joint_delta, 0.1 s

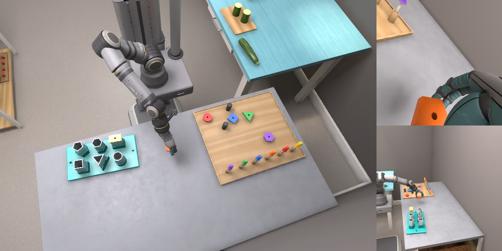R joints -94 -43 -92 125 -77 31 43, 478 -39 921, 1 0 -100, 100 9 1, 40, tips 13 13 105, 21 66 105, 5 66 105. Torso joints 516. Base. Camera 843 -128 1988, -38 17 -91, 33 94 4

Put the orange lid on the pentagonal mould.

R632437551501546539365485t504538487i497480495m500482494 B500500500
